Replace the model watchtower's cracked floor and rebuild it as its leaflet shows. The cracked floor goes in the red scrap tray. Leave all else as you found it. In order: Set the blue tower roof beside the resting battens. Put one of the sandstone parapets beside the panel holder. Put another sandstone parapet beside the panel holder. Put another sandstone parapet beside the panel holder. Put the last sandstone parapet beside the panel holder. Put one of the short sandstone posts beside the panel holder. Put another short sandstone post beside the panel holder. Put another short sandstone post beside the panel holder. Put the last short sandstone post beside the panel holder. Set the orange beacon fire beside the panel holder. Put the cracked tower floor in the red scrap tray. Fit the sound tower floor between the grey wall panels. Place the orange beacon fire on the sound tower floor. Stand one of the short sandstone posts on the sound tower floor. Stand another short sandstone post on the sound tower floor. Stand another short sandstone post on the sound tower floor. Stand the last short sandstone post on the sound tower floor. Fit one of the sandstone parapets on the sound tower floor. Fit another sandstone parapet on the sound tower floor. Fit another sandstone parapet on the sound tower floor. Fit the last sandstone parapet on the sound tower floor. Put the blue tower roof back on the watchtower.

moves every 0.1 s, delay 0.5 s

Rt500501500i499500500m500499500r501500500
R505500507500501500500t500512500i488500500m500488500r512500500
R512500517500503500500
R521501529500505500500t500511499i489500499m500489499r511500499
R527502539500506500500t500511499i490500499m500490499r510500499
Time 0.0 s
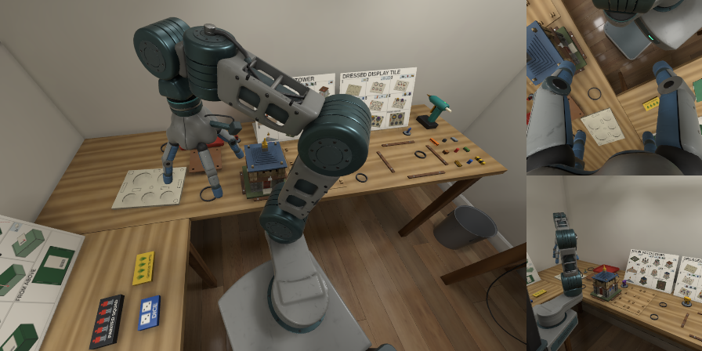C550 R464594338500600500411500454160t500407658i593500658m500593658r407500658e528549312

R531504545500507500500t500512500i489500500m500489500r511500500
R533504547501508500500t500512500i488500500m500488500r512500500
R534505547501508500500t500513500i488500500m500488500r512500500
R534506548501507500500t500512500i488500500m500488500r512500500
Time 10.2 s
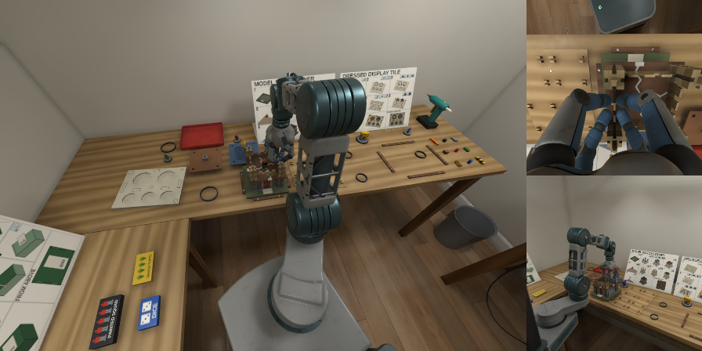C550 R516644395500600500419500558018t500481657i518500657m500518657r481500657e529549330

Rt500505497i491500495m500491495r507500495
Rt500509495i486500492m500487492r512500493
Rm500487492r513500493
R500496500m500488493r512500494
R500488500
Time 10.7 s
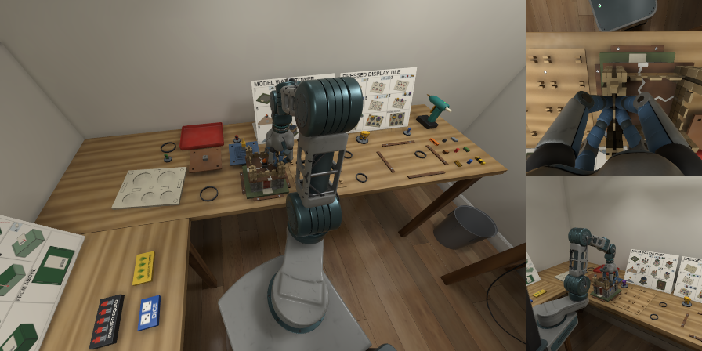C550 R516648395500600500419500558009t500485658i514500658m500513658r485500658e528550332

R500478500
R500469500
R500465500
R500468500500499500500
R503477499500496500500
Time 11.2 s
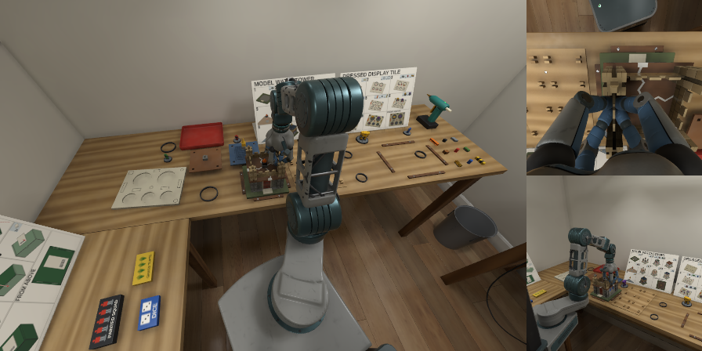C550 R516647395500600500419500558007t500486656i512500657m500512657r487500657e528550332

R508490497500492500500
R513501495500488500500
R516507494499484499500
R517509493499481499500
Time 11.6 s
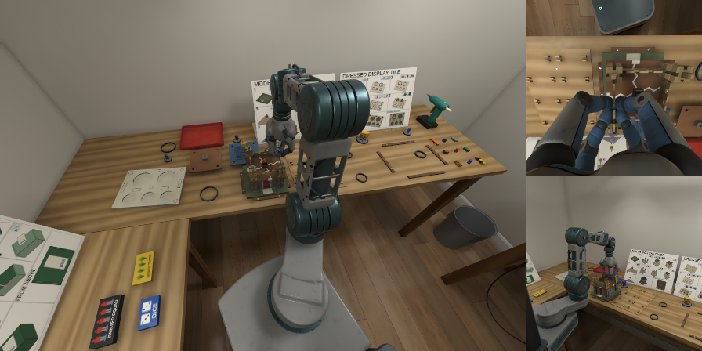C550 R516634395500600500419500558007t500486656i512500657m500512657r487500656e529549327

R518510493500480500500
R518510493500481500500
R517511493500481500500
R516512493500481500500
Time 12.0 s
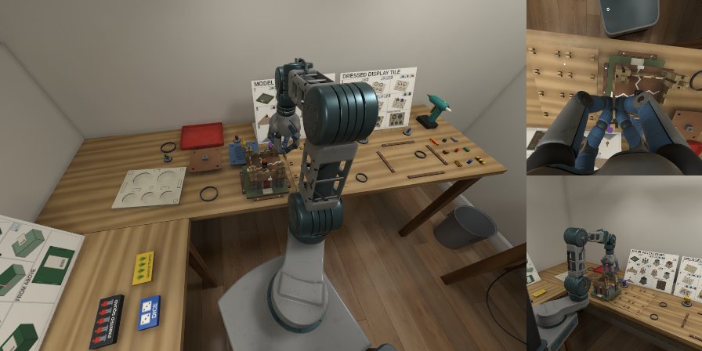C550 R519631393500600501411500546007t500486656i512500657m500512657r487500656e531548324

R517512494500481500500
R517512494500481500500
R516513494500481500500
R516513493500481500500
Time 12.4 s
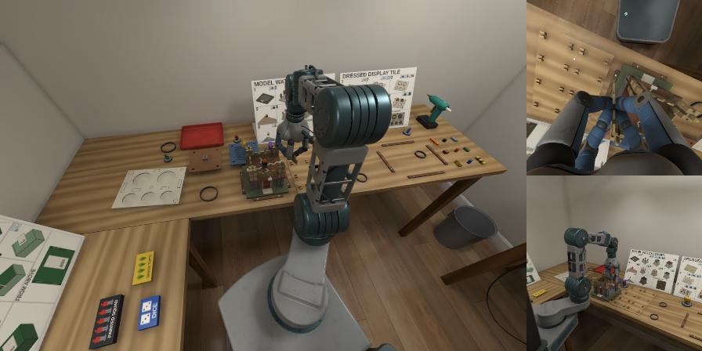C550 R527635391500600500402500519007t500486656i512500657m500512657r487500656e535548323

R515513493500481500500
R515514494500481500500
R515515495500481500500
R515515494500481500500
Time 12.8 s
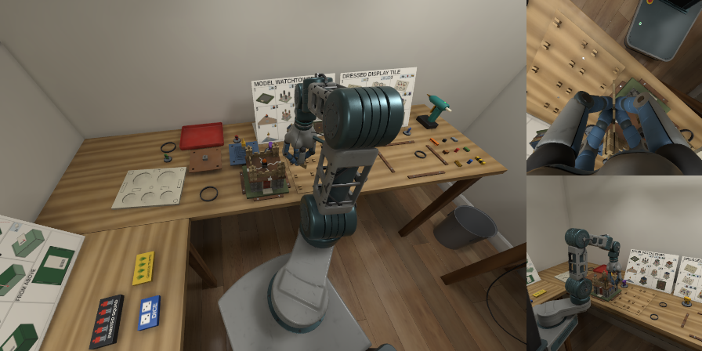C550 R534641388500600500400500491007t500486656i512500657m500512657r487500656e539548321

R514515494501481500500
R513516495501481500500
R512517496500481500500
R510518496500481499500
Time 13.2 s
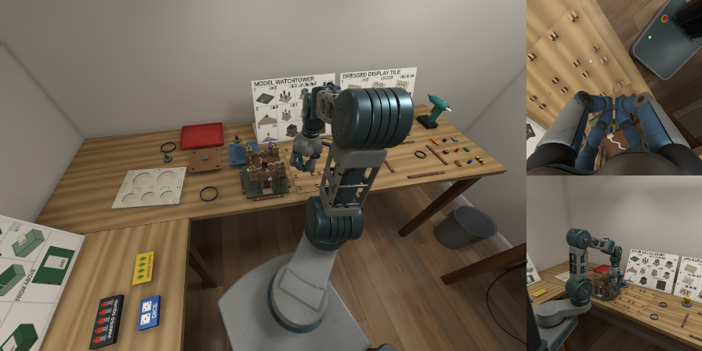C550 R540647385500600500407500463007t500486656i512500657m500512657r487500656e543549321

R508518496500481500500
R506517497500484500500
R504516499500489500500
R501512500501494500500
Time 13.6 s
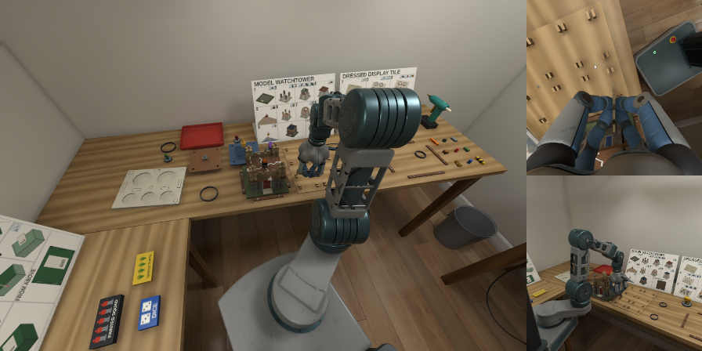C550 R546653383500600500421500439007t500486656i512500657m500512657r487500656e546549322

R500506500
R500502500
hold
hold
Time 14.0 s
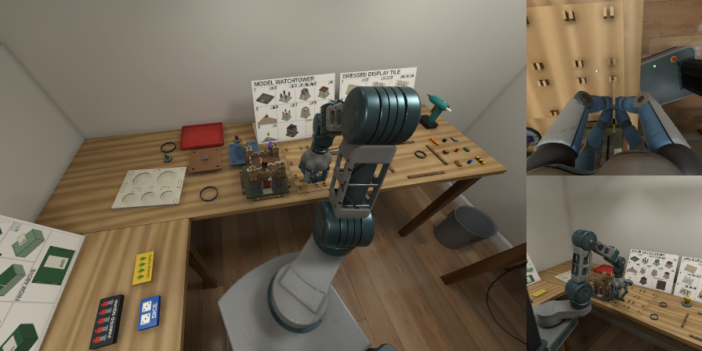C550 R549661382500600499439500421007t500486656i512500657m500512657r487500656e548550326

hold
hold
hold
R500505499
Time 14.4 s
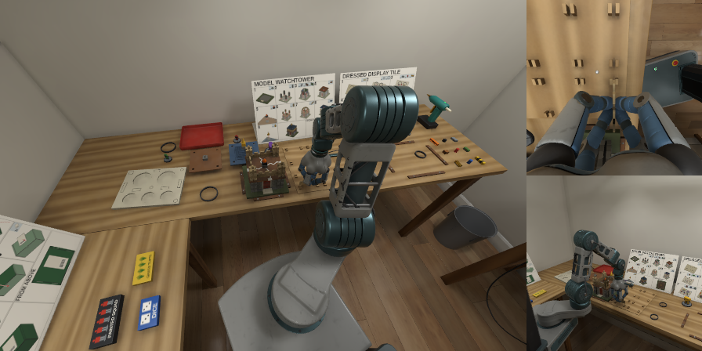C550 R550664382500600500442500419007t500486656i512500657m500512657r487500656e549551327

R500510499
R500511500
R500508500
R499508500500499500500
R500508500
R500505500
hold
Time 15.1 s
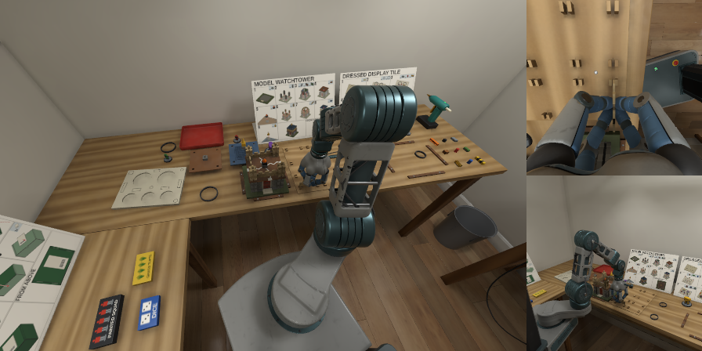C550 R550666382500600500442500419007t500486656i512500657m500512657r487500656e549551329

hold
Rt500504498i494500497m500494497r506500497
Rt500499500i499500500m500501500r499500500
Rt500498500i502500500m500502500r498500500
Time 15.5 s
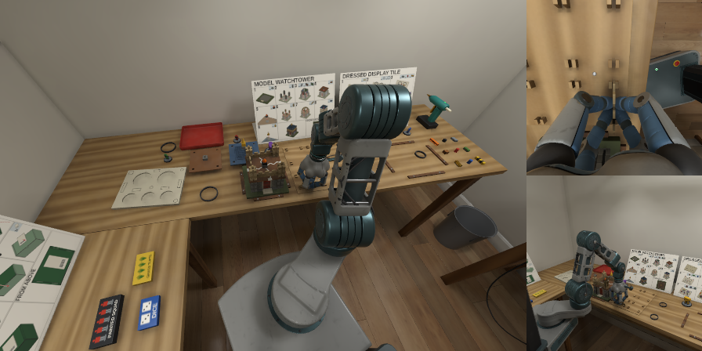C550 R549669382500600500442500418007t500486656i512500657m500512657r487500656e549552332

Rt500496500i504500500m500504500r496500500
Rt500493500i508500500m500508500r494500500
Rt500493500i509500500m500508500r493500500
Rt500496500i506500500m500505500r496500500
Rt500499501r498500501
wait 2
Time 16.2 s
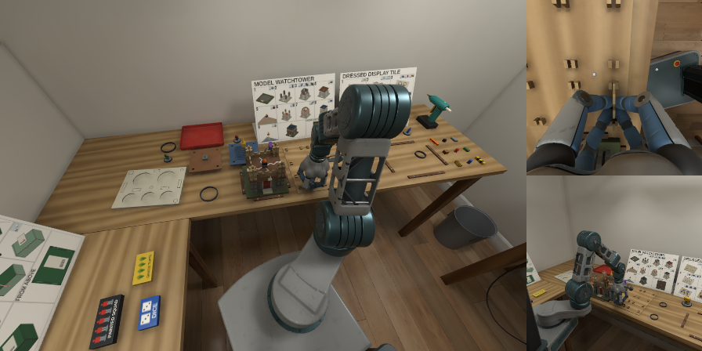C550 R550670382500600500442500418012t500484657i514500657m500515657r484500657e549552332

hold
hold
R500492500
R500482500
R498469500
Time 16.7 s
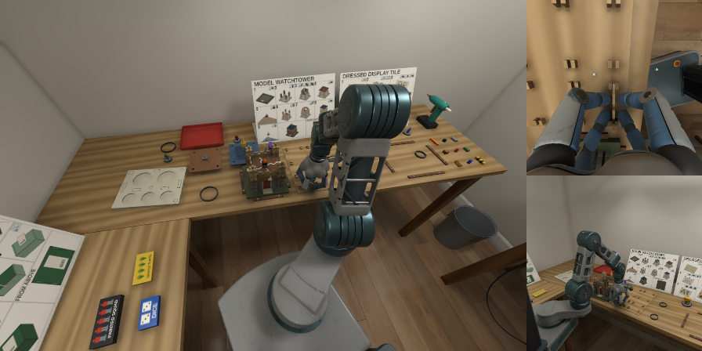C550 R550670382500600500442500418025t500478658i522500657m500522657r478500658e549552332

R495461502
R488456506
R480456510
R472460514
R466465517
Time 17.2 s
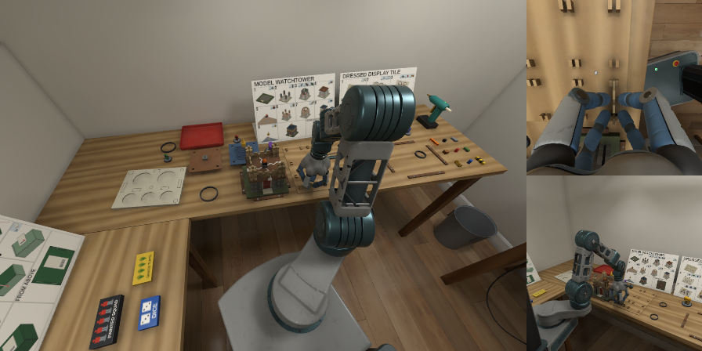C550 R549665382500600500442500418025t500478658i522500657m500522657r478500658e549551329

R461471519
R458475520499500500500
R456480521
R455485522
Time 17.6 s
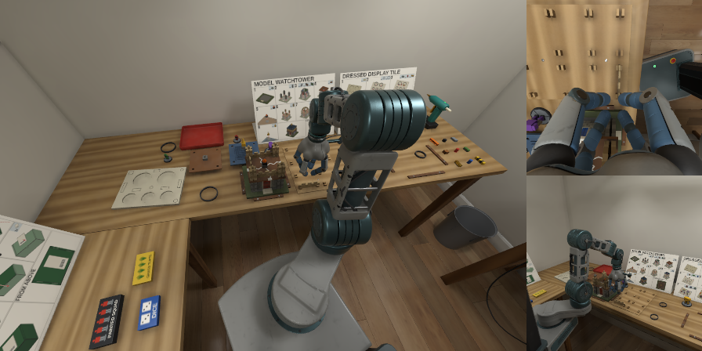C550 R543646385500600501442501418025t500478658i522500657m500522657r478500658e547549320

R454491523
R454496523
R456506521
R463515518
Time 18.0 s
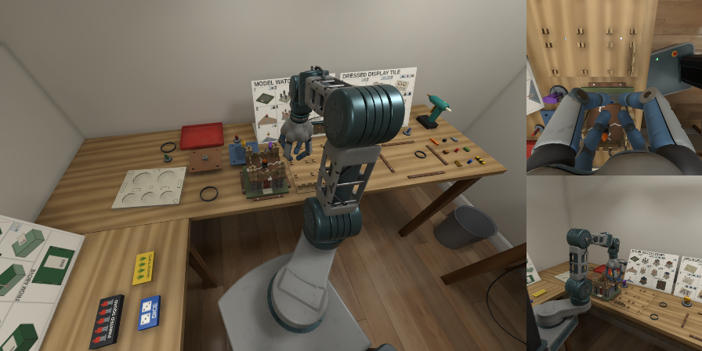C550 R527634393500600500442500418025t500478658i522500657m500522657r478500658e540549323

R477519511
R491517505
R499511500
R500505500
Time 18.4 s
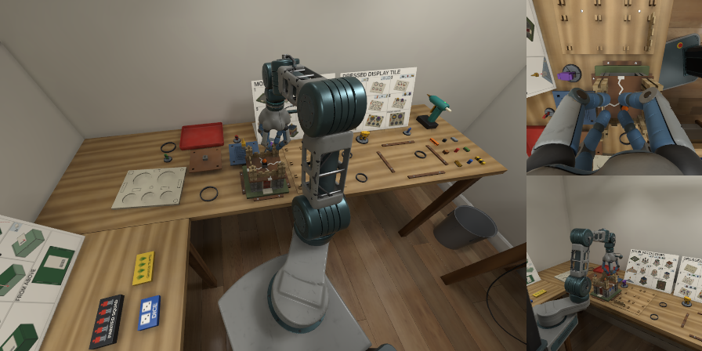C550 R508631402500600500442500418025t500478658i522500657m500522657r478500658e530551334

hold
hold
hold
R500511500t500505500i496500501m500496501r506500500
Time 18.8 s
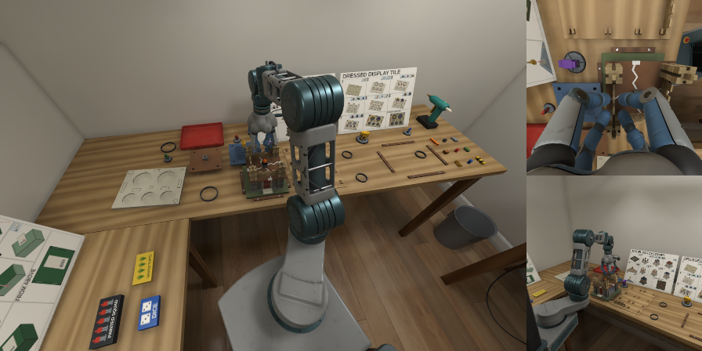C550 R500638406500600499442500418025t500478658i522500657m500522657r478500658e523554341

R500521500500501500500
R501523500t500505500i495500500m500496500r506500500
R501518500t500505500i494500500m500494500r506500500
R500510500t500505500i494500500m500494500r506500500
Rt500506500i494500500m500495500r506500500
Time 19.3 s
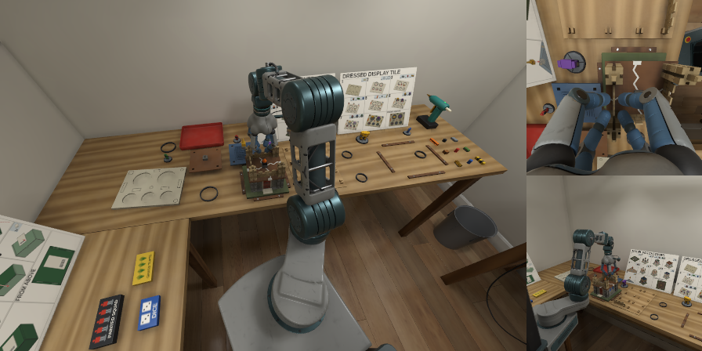C550 R500639406500600500442500418025t500478658i522500657m500522657r478500658e524554341

Rt500501499i498500499m500498499r503500499
Rt500504497i493500496m500493496r507500496
R500501500t500507495i488500493m500488493r512500492
Rt500509495i486500492m500486492r514500491
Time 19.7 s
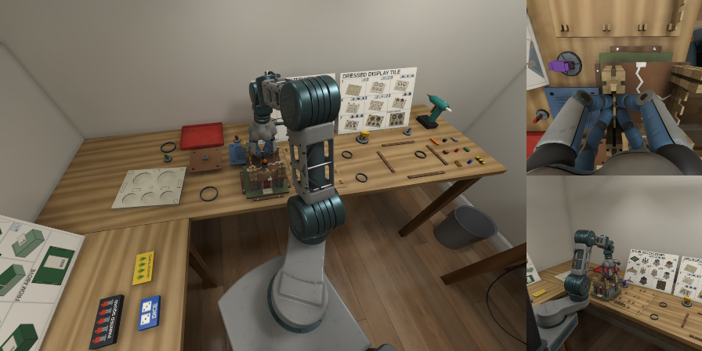C550 R500647406500600500442500419014t500484658i517500658m500517658r485500658e523555344

R500499500r514500492
R500491500
R500482500
R500473500
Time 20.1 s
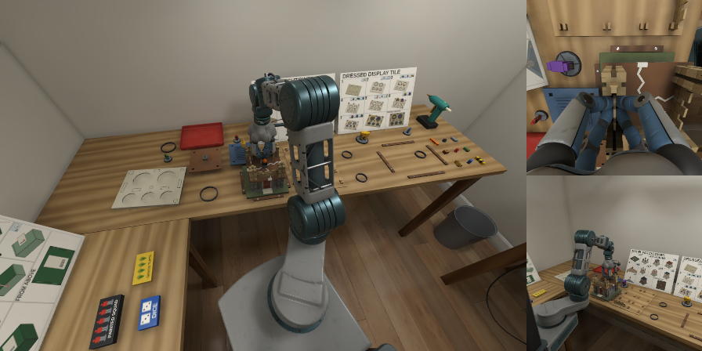C550 R500648406500600500442500419009t500486658i515500658m500515658r487500658e523555344

R500467500
R500465500
R503467501
R516475504
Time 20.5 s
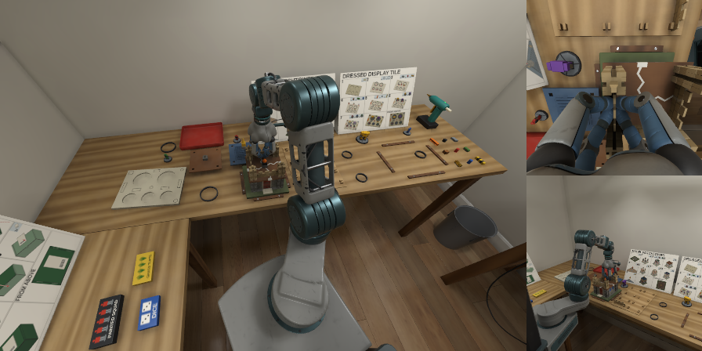C550 R500647406500600500442500419007t500488657i513500657m500513657r488500657e523555343

R531483508
R543494511
R548503512
R549513512
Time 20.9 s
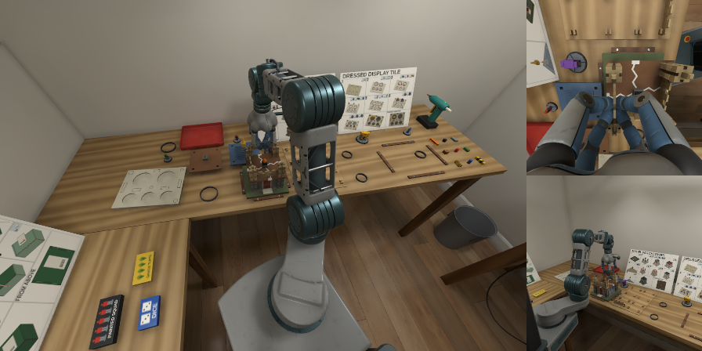C550 R500634406500600500442500419007t500488657i513500657m500513657r488500657e524553340

R547519512e522506509
R543527511
R539533510
R532539508
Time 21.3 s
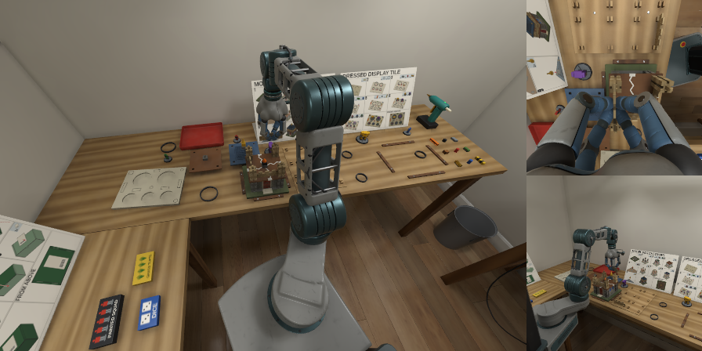C550 R511626409500600500442500419007t500488657i513500657m500513657r488500657e528553340

R525543506
R518546504
R511545503
R505536501
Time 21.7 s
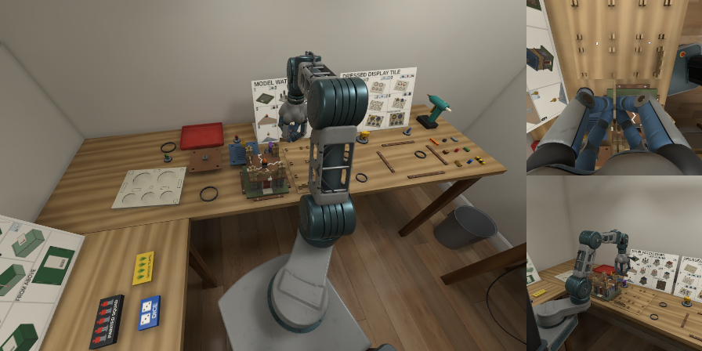C550 R531634414500600499442499419007t500488657i513500657m500513657r488500657e537555344

R501524500
R500512500
R500505500
hold
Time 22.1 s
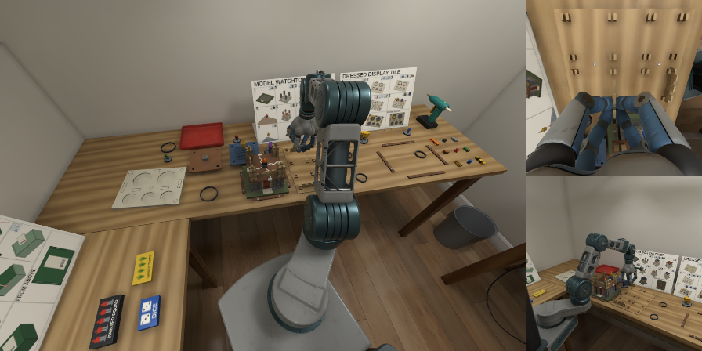C550 R542652417500600499442499419007t500488657i513500657m500513657r488500657e542560351

hold
hold
hold
hold
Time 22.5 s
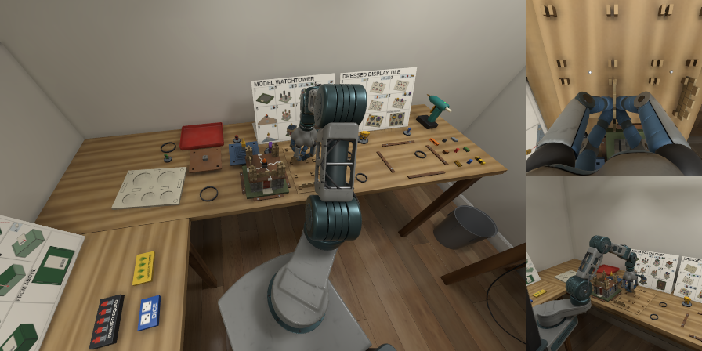C550 R544663417500600499442500419007t500488657i513500657m500513657r488500657e543563355

R498505500
R498510501
R498511501
R499508501501500500500t500507497
R500508500
R500508500
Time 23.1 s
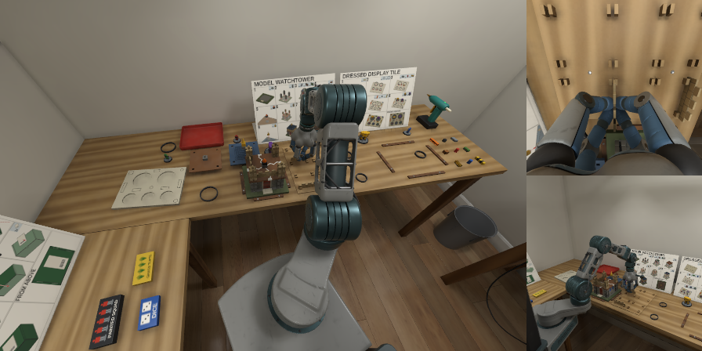C550 R544664417500600500442500419007t500488657i513500657m500513657r488500657e543563355

R500506499
hold
hold
Rt500503499i494500497m500493497r507500497
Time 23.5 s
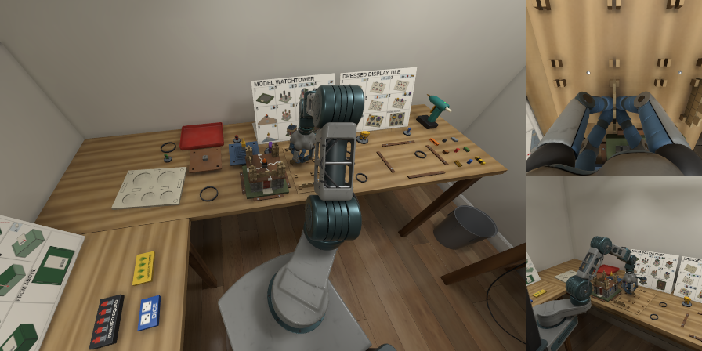C550 R543668418500600500442500419007t500488657i513500657m500513657r488500657e543564356

Rt500499500i501500500m500500501r499500500
Rt500498500i502500500m500502500r498500500
Rt500496500i504500500m500504500r496500500
Rt500492500i507500500m500508499r491500500
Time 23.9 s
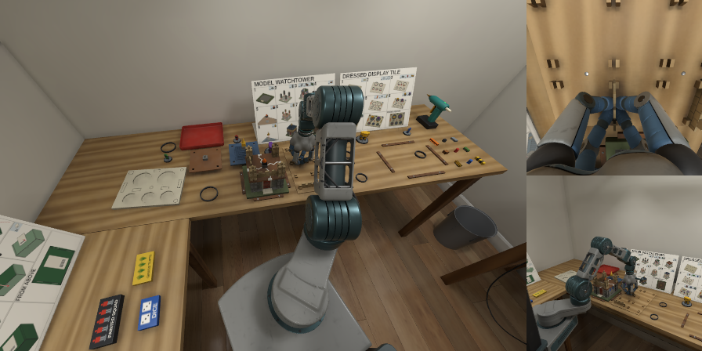C550 R543670418500600501442501419007t500488657i513500657m500513657r488500657e543565357

Rt500491500i508500500m500509500r491500500
Rt500495500i505500500m500505500r494500500
Ri502500500m500501500r498500500
hold
Rm500499500
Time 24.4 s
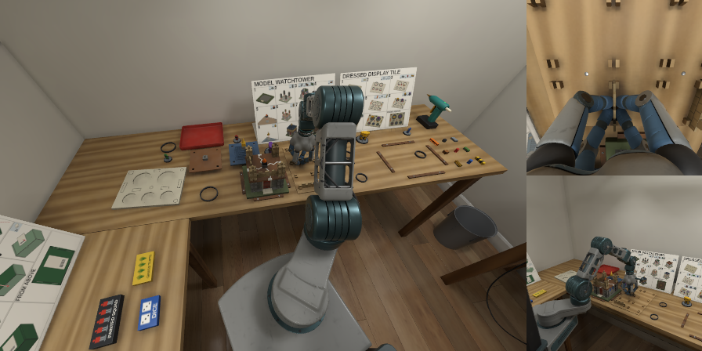C550 R543670417500600500442500419013t500484657i517500657m500517657r485500657e543565357

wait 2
R500491500
R500481500
R499469499
R497462497
R491457491
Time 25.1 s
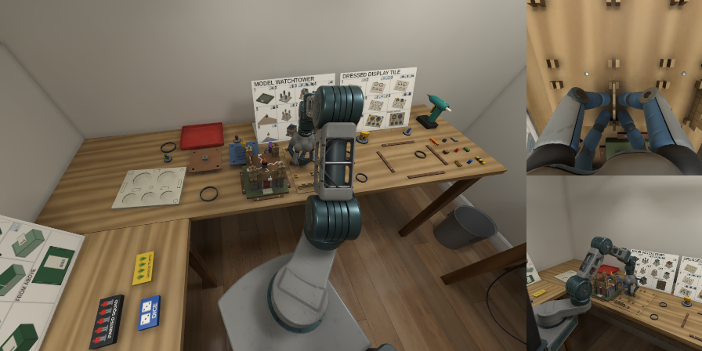C550 R543670417500600501442500419025t500478657i522500657m500522657r478500657e543565357

R484456485
R478460479
R474465474
R470470470
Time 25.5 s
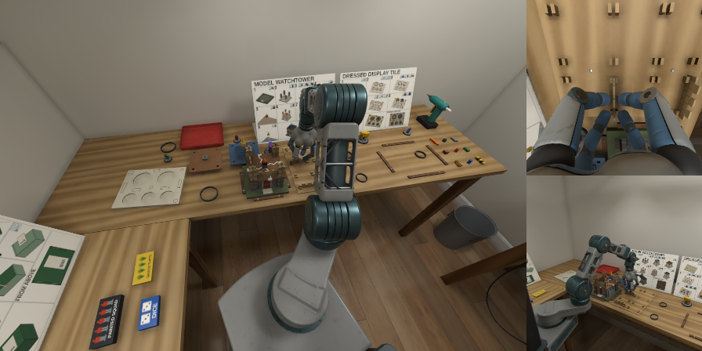C550 R543660417500600501442501419025t500478657i522500657m500522657r478500657e543562354

R467474468
R466480466
R465485465
R464490464e498495475
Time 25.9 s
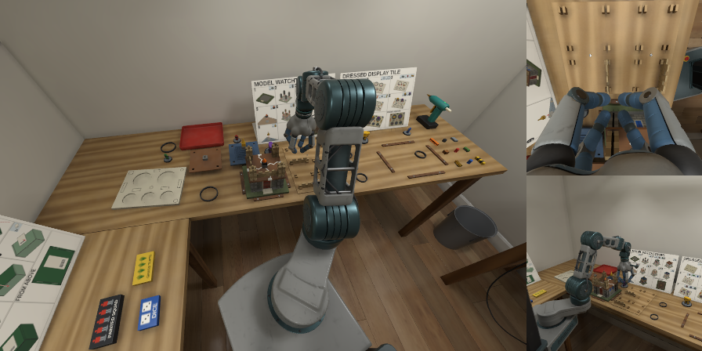C550 R536643410500600501442501419025t500478657i522500657m500522657r478500657e540555343

R463496464
R466506466
R470515471
R482519482
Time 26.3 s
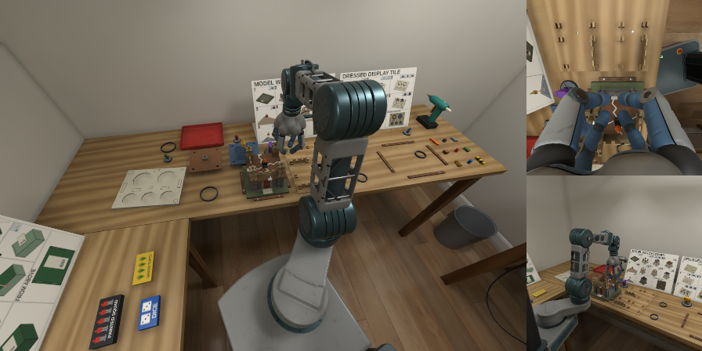C550 R522633397500600502442501419025t500478657i522500657m500522657r478500657e537550329

R493518493
R499512499
R499505500
hold
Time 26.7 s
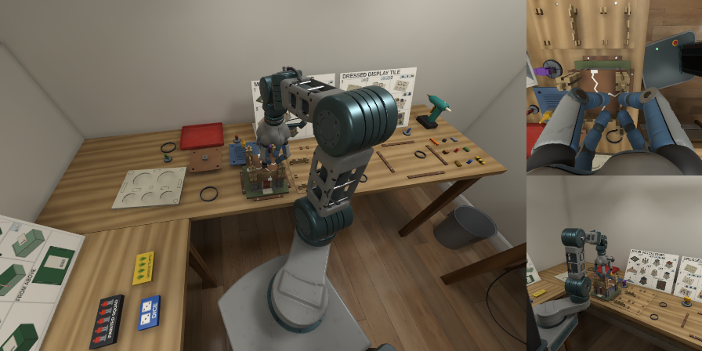C550 R507633382500600501442501419025t500478657i522500657m500522657r478500657e536548319

hold
hold
R501511500t500504500i495500500m500496500r505500500
R502521499499500500500
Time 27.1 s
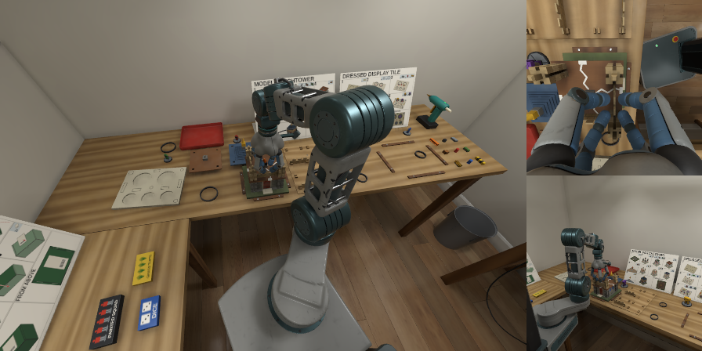C550 R504639379500600501442501419025t500478657i522500657m500522657r478500657e534548318

R501523499t500504500m500495500r505500500
R501519500t500504500i495500500m500495500r505500500
R500511500t500504500i495500500m500495500r505500500
Rt500504500i495500500m500495500r505500500
Rt500504500i495500500m500500501r503500500
